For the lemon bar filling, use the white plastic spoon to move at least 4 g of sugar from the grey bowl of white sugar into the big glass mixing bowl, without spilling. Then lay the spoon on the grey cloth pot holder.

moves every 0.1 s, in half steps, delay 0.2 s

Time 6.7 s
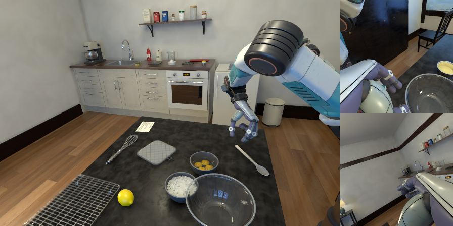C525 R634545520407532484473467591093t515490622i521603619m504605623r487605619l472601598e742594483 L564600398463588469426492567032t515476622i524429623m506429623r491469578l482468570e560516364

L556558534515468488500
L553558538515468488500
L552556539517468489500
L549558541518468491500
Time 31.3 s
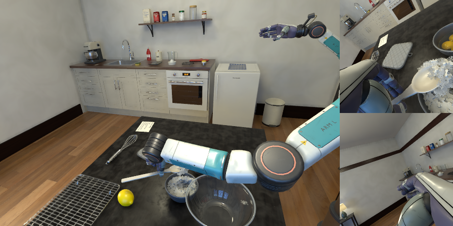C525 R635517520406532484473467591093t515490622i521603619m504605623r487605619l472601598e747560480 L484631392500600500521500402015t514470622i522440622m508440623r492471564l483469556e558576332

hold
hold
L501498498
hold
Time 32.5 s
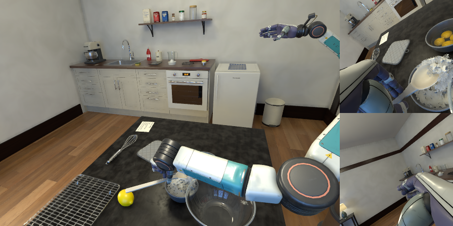C525 R635516519406532484473467591093t515490622i521603619m504605623r487605619l472601598e747560480 L493630380496600500525501403015t517471622i522440622m507441622r492471564l483469556e570579315

R500498500 L554488466478502514500
L547486481473504518500
L537488490470504519500t501470487m499514493
R502500501 L534490495469504521500
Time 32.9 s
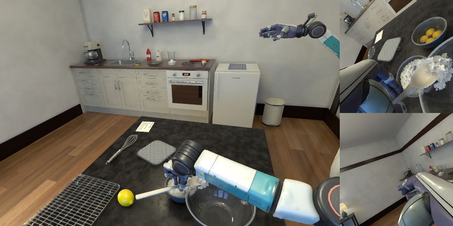C525 R634516520407532484473467591093t515490622i521603619m504605623r487605619l472601598e747560480 L504629371487598488525492404015t517470622i522439622m506441622r492471564l483469556e579579304

R503500499 L529488497469504521500
L523488502469504521500
L517490506471504522500
L514492509471506522500
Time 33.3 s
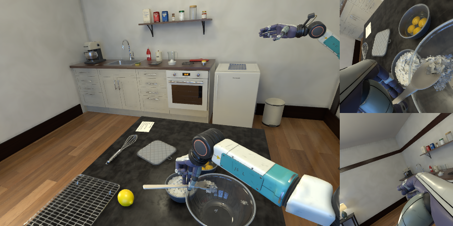C525 R634517520407532484473467591093t515490622i521603619m504605623r487605619l472601598e747560480 L511626369471590467525474407015t516470622i522440622m507441622r492471564l483469556e579575300

L511492510471504522500
L511492510471504524500e469474515
L512492513471504524500
L514492514471504524500
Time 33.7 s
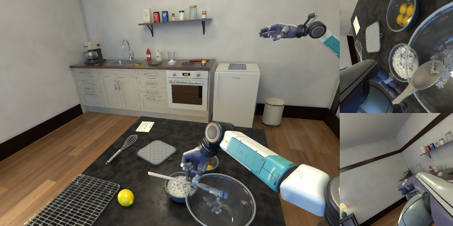C525 R634517520407532484473467591093t515490622i521603619m504605623r487605619l472601598e747560480 L513624371456574450528458414015t516470622i522440622m507441622r492471564l483469556e574570302

L515494512471504522500
L515496512471504522500
L514496514471504524500
L516498514472504524500
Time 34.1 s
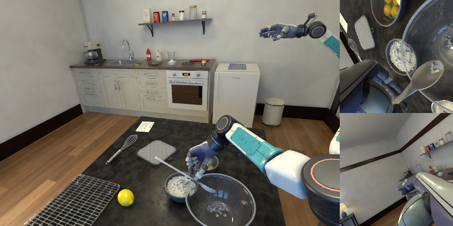C525 R635517520407532484473467591093t515490622i521603619m504605623r487605619l472601598e747560480 L515622373443553437534445423015t516470622i522440622m507441622r492471564l483469556e566564308

L516498510472504524500e455470554
L513496507472504524500e478512543
L513498507473504522500t501470487i499515496e500550530
L516502510473504522500
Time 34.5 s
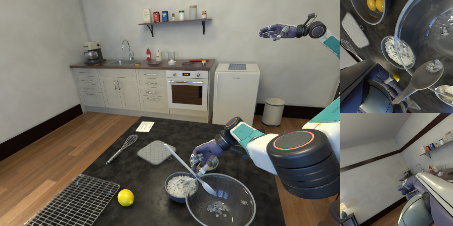C525 R634517520407532484473467591093t515490622i521603619m504605623r487605619l472601598e747560480 L518620375433527431543438435015t516470622i522440622m507441622r492471564l483469556e557560319

L518504510472504524500
L516502510474506525500
L514502507474506527500
L515504505474504527500
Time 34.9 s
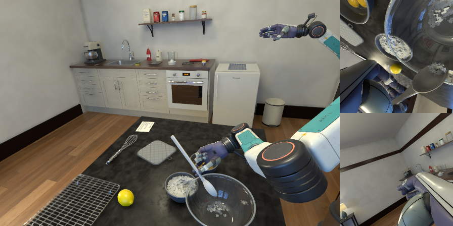C525 R634517520407532484473467591093t515490622i521603619m504605623r487605619l472601598e747560480 L521619378429500430553434446015t513471622i524441622m507440622r492471564l483469556e560574325

L515504505474504527500t506469486i497512496
L513502507472504526500
L508484507479504518500
L503456503491502507500e505502491
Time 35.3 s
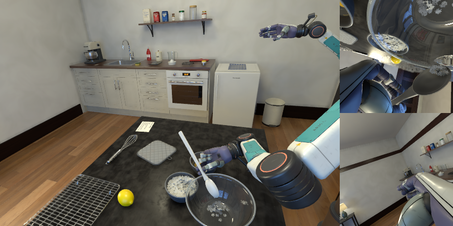C525 R634517519407532484473467591093t515490622i521603619m504605623r487605619l472601598e747560480 L524619379430472435565437457015t512471622i523441622m507440622r492471564l483469556e564583329

L502470501499500502500e519516481
L501518498e536542487
L501520498e538542488
L501480498t507469486i499512496m498516492e527522482
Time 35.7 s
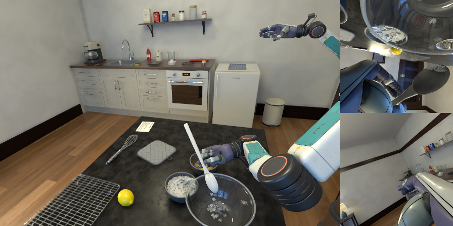C525 R635517520406532484473467591093t515490622i521603619m504605623r487605619l472601598e747560480 L525614380431464438568438461015t513471622i522441622m507440622r492471564l483469556e567587327

L501478498e529522485
R501498498 L501520498e543540492
L500538500e539540499
L500520500e519518500
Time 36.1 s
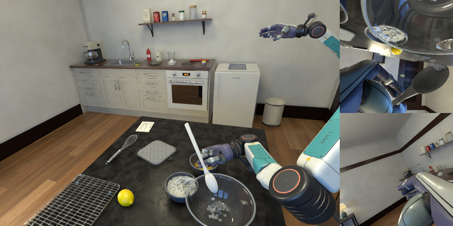C525 R635517520406532484473467591093t515490622i521603619m504605623r487605619l472601598e747560480 L525614380431464438568438461015t514471622i523441622m506440622r492471564l483469556e575594325

hold
hold
hold
hold
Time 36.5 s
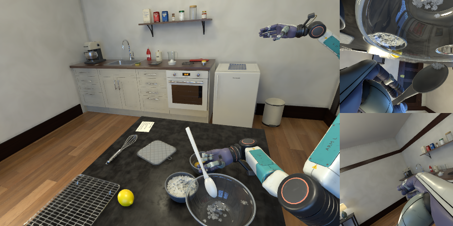C525 R634516520407532484473467591093t515490622i521603619m504605623r487605619l472601598e747560480 L525618380431463438568438461015t514471622i523441622m506440622r492471564l483469556e577597325

hold
L494490498513502492500e508502488
R501498496 L487482495525502483500e518504479
L482478496530502481500e512496477
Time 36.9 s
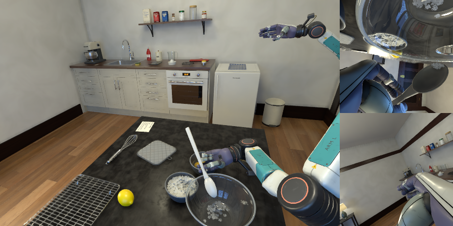C525 R635517520407532484473467591093t515490622i521603619m504605623r487605619l472601598e747560480 L525618380430465438567438460015t514471622i523441622m506440622r492471564l483469556e578597324

L480478497530502481500
L478480496531502479500
L475484498531502479500
L472486501530502481500
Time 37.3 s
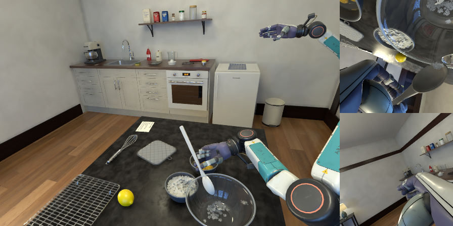C525 R634517520407532484473467591093t515490622i521603619m504605623r487605619l472601598e747560480 L520615379426490433558439445015t514471622i523441622m506440622r492471564l483469556e580595319

L469488504528502480500
L466490505528502480500t507468486
L466492505530502481500
L465494504530502481500
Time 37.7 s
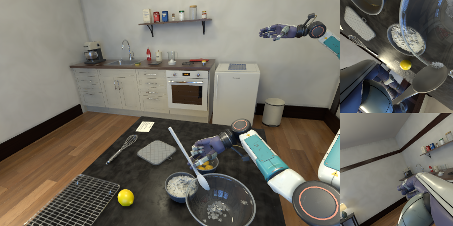C525 R634517520407532484473467591093t515490622i521603619m504605623r487605619l472601598e747560480 L514613379426516435548445432015t514471622i523441622m506441622r492471564l483469556e580593317

L463494504530502481500
L462496506530502481500
L462498506531502479500
L459502507531502479500t503468485m499513493
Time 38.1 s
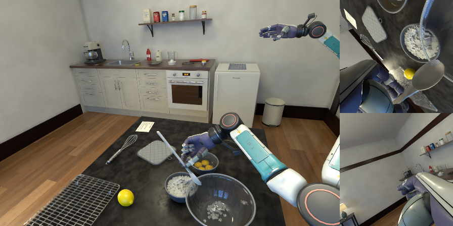C525 R634517520407532484473467591093t515490622i521603619m504605623r487605619l472601598e747560480 L506613381429541443539455420015t517471622i523441622m506442622r492471564l483469556e580594317

L459504509530502481500
L459510509530502481500
L458514511530502481500
L456518510530502481500
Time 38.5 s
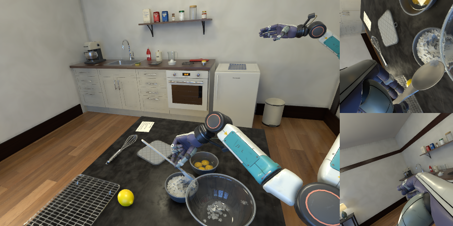C525 R634517520407532484473467591093t515490622i521603619m504605623r487605619l472601598e747560480 L497614383437563456532469410015t517471622i523441622m506442622r492471564l483469556e579594319

L454522511530502481500t502469486
L453528513530502481500
L455530514530502481500
L455532514530502481500
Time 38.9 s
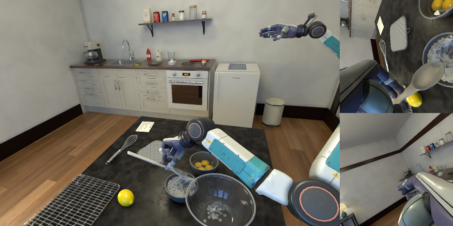C525 R634517520407532484473467591093t515490622i521603619m504605623r487605619l472601598e747560480 L488620386447581473527486405015t516471622i523441622m506441622r492471564l483469556e575594324

L457530513529502483500
L474516508519502490500
L491504501
R502498501 L500498500
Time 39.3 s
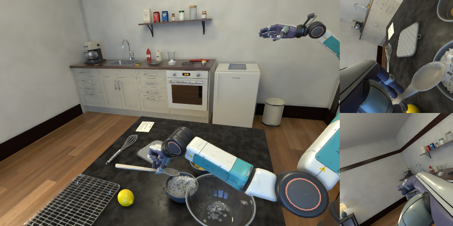C525 R634517520407532484473467591093t515490622i521603619m504605623r487605619l472601598e747560480 L479627390459591492525502403015t515471622i523441622m506441622r492471564l483469556e571593330

R501500503 L501498503
hold
hold
L508518503496500511500
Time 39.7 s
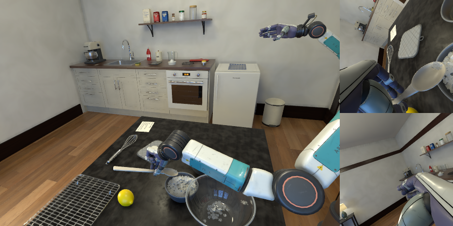C525 R634517520407532484473467591093t515490622i521603619m504605623r487605619l472601598e747560480 L478627390460591493525503403015t515471622i523441622m506441622r492471564l483469556e571593330

L515536505493502521500
L518546504493504525500
L518542504493504525500
L520540505493502519500
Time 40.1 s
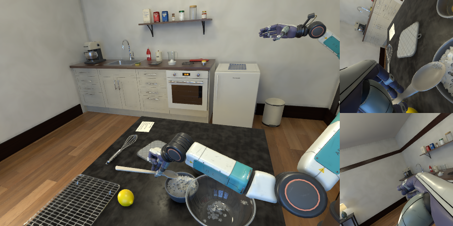C525 R634517520407532484473467591093t515490622i521603619m504605623r487605619l472601598e747560480 L480632391451586490523502403015t515471622i523441622m506441622r492471564l483469556e576598329

L519536507496502511500
L516532503
L516526503501502498500
L516520502501500496500
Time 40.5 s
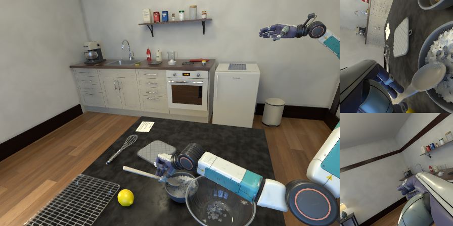C525 R634517520407532484473467591093t515490622i521603619m504605623r487605619l472601598e747560480 L483640392440579488521502402015t515471622i523441622m506441622r492471564l483469556e582603329

L516516502500500494500
L516514503500500494500
L516512503502500494500
L516510503501500496500
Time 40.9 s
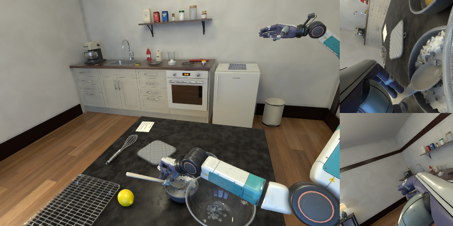C525 R634517520407532484473467591093t515490622i521603619m504605623r487605619l472601598e747560480 L487645393443581489521501402015t515471622i523441622m506441622r492471564l483469556e584604329

L515508501501500496500
R503498499 L515508501501500496500
L515506501502500494500
R500500500 L512506502501500492500
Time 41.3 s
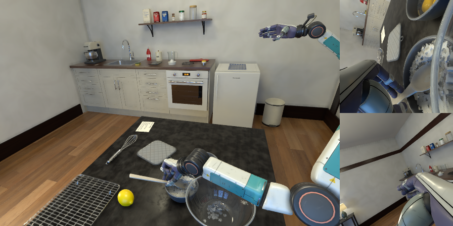C525 R635517520407532484473467591093t515490622i521603619m504605623r487605619l472601598e747560480 L490647394446583490521501402015t514471622i523441622m506441622r492471564l483469556e585605328

R497500501 L508502501502500488500
L503496499502500482500
L497490497504500476500e475486510
L492490499505500474500
